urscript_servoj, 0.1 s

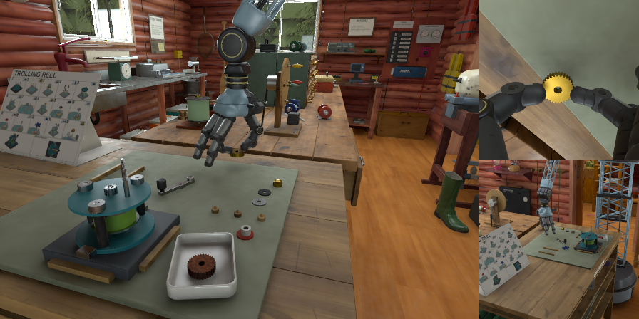R joints 40 83 20 69 -39 34 -52, 735 -368 958, 0 -1 -100, 68 74 -1, 29, tips 0 -29 159, 30 104 172, 0 24 160, -30 107 170. Torso joints 936. Camera 551 377 1223, 21 -91 -35, -97 -23 1
servoj([0.7051, 1.4473, 0.3533, 1.2103, -0.6769, 0.5931, -0.9025])
rq_move(206)
set_thumb([0.000, -0.029, 0.159])
set_index([0.030, 0.104, 0.172])
set_middle([0.000, 0.024, 0.160])
set_ring([-0.030, 0.107, 0.170])
set_torso([0.936])

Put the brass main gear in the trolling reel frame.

servoj([0.7146, 1.3566, 0.3627, 1.2867, -0.6600, 0.6145, -0.8985])
rq_move(231)
set_thumb([0.000, -0.013, 0.151])
set_index([0.030, 0.102, 0.172])
set_middle([0.000, 0.001, 0.148])
set_ring([-0.030, 0.102, 0.172])
